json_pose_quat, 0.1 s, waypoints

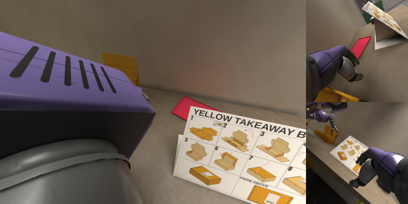R 261 -271 896, 30 54 -79, 39 68 62, 62, tips 15 8 124, 21 85 125, 4 86 125, -12 86 122. L 261 403 922, 17 -5 -98, -93 33 -17, 33, tips 15 -23 124, 21 -70 125, 4 -71 126, -12 -71 122. Base. Head 59 44. Camera 141 68 1293, 37 62 -69, 86 -51 0
{"right": {"position": [0.261, -0.271, 0.896], "rotation": [0.083, 0.243, 0.914, 0.315], "gripper": 0.062, "thumb": [0.015, 0.008, 0.124], "index": [0.021, 0.085, 0.125], "middle": [0.004, 0.086, 0.125], "ring": [-0.012, 0.086, 0.122]}, "left": {"position": [0.261, 0.403, 0.922], "rotation": [0.054, -0.575, 0.814, -0.068], "gripper": 0.033, "thumb": [0.015, -0.023, 0.124], "index": [0.021, -0.070, 0.125], "middle": [0.004, -0.071, 0.126], "ring": [-0.012, -0.071, 0.122]}, "base": [0.000, 0.000, 0.000], "head": [1.032, 0.767]}

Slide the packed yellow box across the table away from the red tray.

{"right": {"position": [0.257, -0.269, 0.898], "rotation": [0.083, 0.243, 0.916, 0.308], "gripper": 0.063, "thumb": [0.015, 0.009, 0.124], "index": [0.021, 0.086, 0.126], "middle": [0.004, 0.086, 0.126]}, "left": {"position": [0.257, 0.404, 0.922], "rotation": [0.056, -0.578, 0.811, -0.070], "thumb": [0.015, -0.022, 0.125], "ring": [-0.013, -0.071, 0.121]}, "base": [-0.037, 0.021, 0.092], "head": [1.016, 0.769]}
